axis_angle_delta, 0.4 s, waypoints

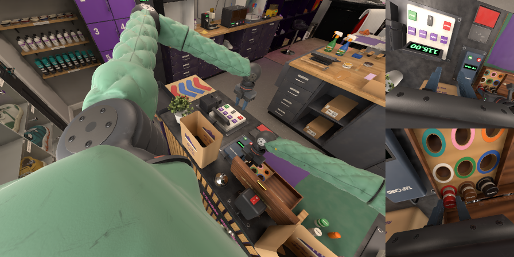R 534 188 953, -34 1 -94, -3 -100 0, 29. L 703 430 1133, 0 0 -100, 0 -100 0, 40. Base. Head 55 50. Camera 110 70 1693, 36 52 -77, 82 -57 -1

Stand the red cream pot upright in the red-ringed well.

right position: 0.0 0.0 -0.8; rotation: -0.28 0.83 0.48 0.2; gripper: 2.7
left position: 0.1 0.0 -0.1; rotation: 0.53 0.81 0.24 0.7
base: 0.0 0.1 0.0
